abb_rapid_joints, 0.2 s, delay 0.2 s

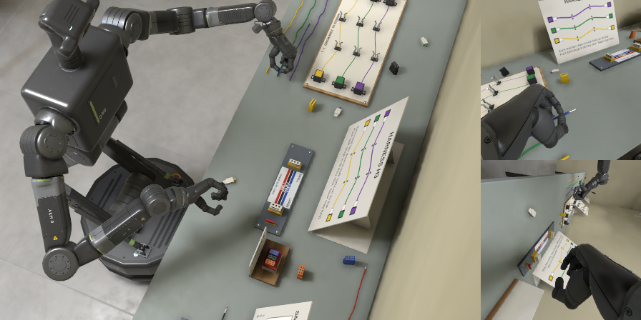R joints 35 48 -46 123 37 -41 -49, 496 -115 152, 87 0 -50, -1 100 0, 8, tips 17 31 106, 18 63 108, 6 43 74, -10 40 66, -22 39 60. L joints 10 47 16 81 78 -75 -14, 450 461 58, -2 -45 -89, -100 8 -2, 0, tips 18 -37 107, 19 -52 108, 6 -45 63, -10 -42 56, -22 -42 51. Torso joints 304. Base. Camera 862 -722 1724, -21 43 -88, 92 39 -4
T_ROB_R: MoveAbsJ [35.1,48.0,-45.9,122.5,37.5,-40.6,-48.7], vmax, fine, tool0;
T_ROB_R: g_MoveTo 7.6;
T_ROB_R: Set_thumb [17.3,30.6,106.2];
T_ROB_R: Set_index [17.7,63.2,107.5];
T_ROB_R: Set_middle [6.1,43.3,74.2];
T_ROB_R: Set_ring [-9.9,40.1,66.2];
T_ROB_R: Set_little [-21.6,38.6,60.0];
T_ROB_L: MoveAbsJ [10.5,47.0,15.7,81.0,78.3,-75.0,-13.8], vmax, fine, tool0;
T_ROB_L: g_MoveTo 0.0;
T_ROB_L: Set_thumb [18.2,-37.1,106.6];
T_ROB_L: Set_index [19.0,-51.7,108.2];
T_ROB_L: Set_middle [6.4,-44.8,62.7];
T_ROB_L: Set_ring [-10.3,-41.7,56.3];
T_ROB_L: Set_little [-21.9,-42.0,51.1];
Set_torso [303.7];
Set_base [0.0,0.0,0.0];

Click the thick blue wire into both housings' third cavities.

T_ROB_R: g_MoveTo 8.0;
T_ROB_R: Set_thumb [17.3,30.4,106.3];
T_ROB_R: Set_index [17.0,63.4,107.3];
T_ROB_R: Set_middle [6.0,43.4,75.0];
T_ROB_R: Set_ring [-10.2,40.0,65.6];
T_ROB_R: Set_little [-21.3,38.6,60.1];
T_ROB_L: MoveAbsJ [15.0,54.8,13.7,92.3,77.5,-80.9,-13.3], vmax, fine, tool0;
T_ROB_L: Set_thumb [18.1,-46.0,101.6];
T_ROB_L: Set_index [21.0,-42.7,102.2];
T_ROB_L: Set_ring [-10.3,-43.7,55.3];
T_ROB_L: Set_little [-21.5,-42.1,50.8];
